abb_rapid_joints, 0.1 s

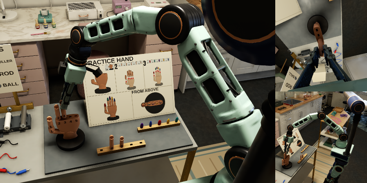R joints -22 47 17 74 5 50 -61, 540 412 231, 0 33 -94, -100 0 0, 16. Torso joints 439. Base. Camera -247 390 901, 74 -25 -63, -28 -96 5
MoveAbsJ [-22.0,46.8,16.8,74.3,5.5,49.7,-60.6], vmax, fine, tool0;
g_MoveTo 16.2;
Set_torso [439.4];
Set_base [0.0,0.0,0.0];

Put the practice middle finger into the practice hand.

MoveAbsJ [-21.9,47.8,16.9,74.5,5.4,48.5,-61.0], vmax, fine, tool0;
g_MoveTo 0.0;
Set_base [-0.1,-0.1,0.0];
